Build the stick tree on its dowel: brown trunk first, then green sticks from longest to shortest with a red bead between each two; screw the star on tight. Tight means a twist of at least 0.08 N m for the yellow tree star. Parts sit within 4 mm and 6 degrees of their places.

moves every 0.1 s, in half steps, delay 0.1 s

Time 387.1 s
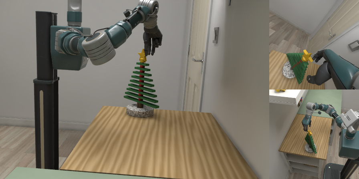C512 R518524573500600501533500595056t515511625i524583626m506583625r490540566l478539559e469517495

R453500473498478500500
R443500492498478500500i500498500
R440498510500478500500
R447498529500478500500
R460500541500478502500
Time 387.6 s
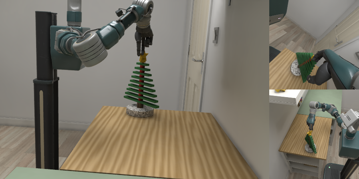C512 R508524568501600500514500599055t515511625i523581626m506583625r490540566l478539559e462518491

R481500550500478502500i500501500
R500500553500478502500
R527500550500478500500
R546500545500478500500e560498543
R562500531500478500500e549488537
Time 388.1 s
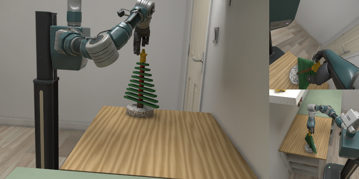C512 R506524580500600500493500600055t515511625i524582626m506582625r490540566l478539559e472519497

R568500516500478500500
R569500498500480498500
R561502483500480500500
R543498466500478500500
R524498457500478498500
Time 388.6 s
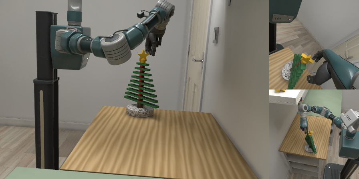C512 R523525580499600501474499597056t515511625i524583626m506583625r490540566l478539559e483517507

R501500454498478498500
R481500453498478500500i500498500
R459498462498478500500
R447498472500478500500
R443500492500478500500
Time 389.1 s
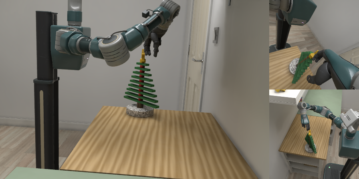C512 R520525569500600500456500590056t515511625i523582626m506583625r490540566l478539559e481518505

R446500510500478500500e489502490
R455500530498478502500i500501500e504494503
R469500544498478502500e521494519
R492500557500478500500
R511500564500478500500e544490545
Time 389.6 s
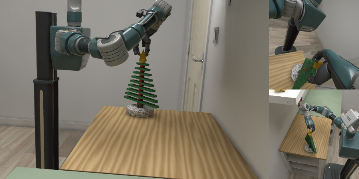C512 R509525574500600500440500580055t515511625i524582626m506581625r490540566l478539559e481518504

R533500563500478500500
R546500557500478500500
R550502544500480500500
R543500526500480500500t500502500i500497500
R507504507500484500500t500508500i500492500
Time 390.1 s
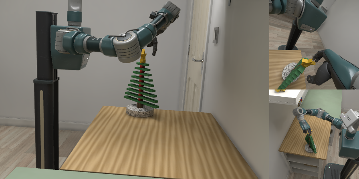C512 R518525586500600500427500568056t515511625i524582626m506583625r490540566l478539559e493516519

R472508496500486498500t500512500i500500499
R453510489500490498500t500503500i500500499m500499500
R455508491500490500500t500504499i500497500m500494500r500500499
R470508496t500510498i499490500m500490499r500500497l501501498
R484504500t500504500i500496501m500496500r500501500l501500500
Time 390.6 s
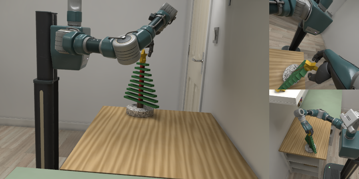C512 R513527585500600501419500559043t515520624i524577625m506579625r490540566l478539559e493518518

Rt500502500i500496500m500495500r500500501l500500501
Ri501496500m500496501
Rm500495500
Ri500499500m500499500
Rt500509498i499496499m500496498r500500498l501501498
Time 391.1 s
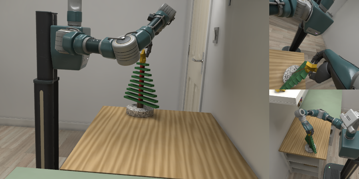C512 R512527585500600500419499559031t515525624i524570625m506572626r490540566l478539560e492519518

R495500503500504500500t500503500i500496500m500495500r500500501l501500500
R495502503498512498500r500500501e488484482
R495502503498514498500t500500502i500497501m500497501r500500501l500500501
Rt500502501i500496500m500495500e490486484
R498500502500516500500t500503500i500495500m500495500
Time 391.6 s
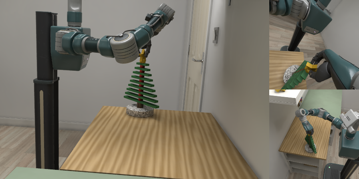C512 R511528585500600500423501564022t515528624i524565626m506566625r490540566l479539560e491516515

R500500502500536500500t500506500i500494500m500495500
R498502502500556500500i500495500m500495500
R498500502502564500500t500499500i500495500m500495500
R497502504500564498500i500494500m500499500e458496456
R499502504500564498500t501499499i500495500m500500499
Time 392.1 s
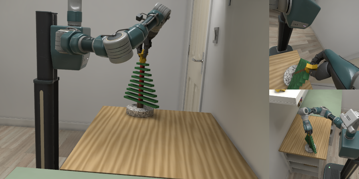C512 R512528585500600500453500588013t514530625i524557626m506560626r490540566l479539560e485516508

R499500504500564498500i500494499
R498502502502564500500t501511498i499498499m500494498r500500499l500500499
R498502502500562500500t502519495i498495497m499490496r500500497l500500497
R498502502500562500500t503525492i497493496m499487495
R497502504500564498500t503522492i498490496r500500497l501500497
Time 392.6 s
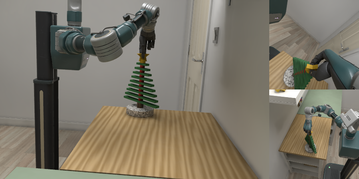C512 R512528585500600500500500600010t514531624i524554626m506559625r490540565l479539559e475514499

R495500503500564498500r500500497l501501498
R495500503500564500500r500500497l501501498
R495502503500564500500r500500497l500500498
R495502503500560500500r500500497l500500498
R495500505500554500500
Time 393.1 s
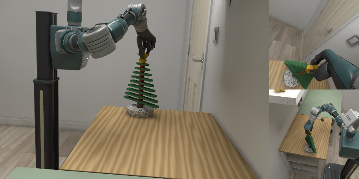C512 R512528585500600500557500582009t511532624i524553625m506560626r490540560l479540554e469511495

R495502505500542500500t508522493i498493497m499486494r500501498l500501498
R495502503498530500500
R495500503498518500500
Rt510523492r499501499l500501499
hold
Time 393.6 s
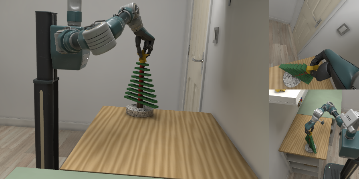C512 R512528586500600500578500563009t510532624i523552625m506560626r491541558l479541552e469508495

hold
Rt511523492r500501499l500500499
R499502504500502500500t508518495i499495498m500489496
Rt503506499i500498500m500496499l501500500
Rt499500500i500501500m500501500r500499501l500500501
Rt500499500i500502500m499502500
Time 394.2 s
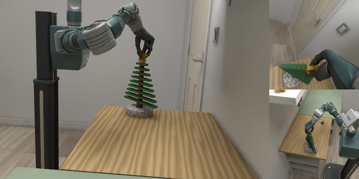C512 R511528586500600500578499562010t511531624i524552625m507560626r490542556l478542551e469508496

R497502504t500499500i500503500m499502500
Rt501499500i500503500m500503500
Rt502496499i500508500m500505499r500500501l501499501
Rt504490499i500515500m500510499r500500503l501498503
Rt505489500i500515501r500499503l500499502
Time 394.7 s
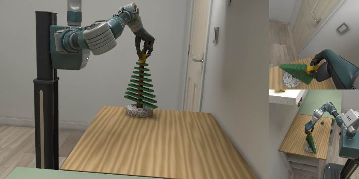C512 R511528586500600500578500562018t510527624i524556625m506564626r490541558l478541552e469508496

Rt503495500l500499505
Rt501501500i500505500r500501504
Ri500502500r500501504l501499504
R498496502t500502500
R498478502r500500502
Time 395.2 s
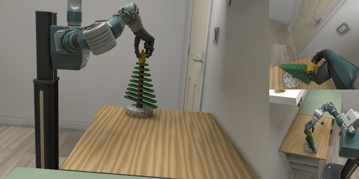C512 R511528586500600500578500562037t515520624i524571625m506572625r490541562l478539557e469508496

R495456503l500500501
R485432508r500499501
R468420512r500499501
R441428516e497454508
R420448519e490458503
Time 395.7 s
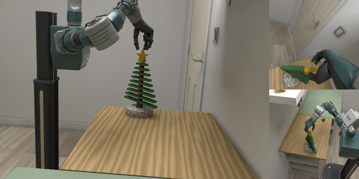C512 R510519586500600500578500562036t515521624i524572625m506572625r490541565l478539559e471502498

R425470515
R448482513
R475492508
hold
hold
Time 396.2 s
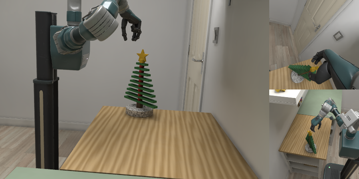C512 R494508589501600500578500562036t515521624i524572625m506572625r490540566l478539560e470495499

hold
hold
hold
hold
hold
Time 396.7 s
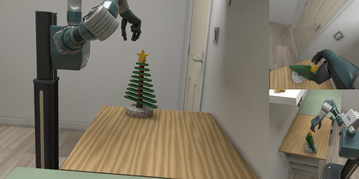C512 R494508589500600500578500562036t515521624i524572625m506572625r490540566l478539560e470495499

hold
hold
hold
hold
hold
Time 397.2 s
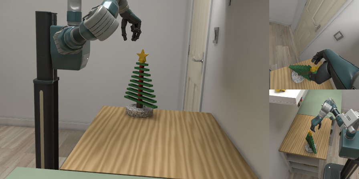C512 R494509589500600500578500562036t515521624i524572625m506572625r490540566l478539560e470495499

done
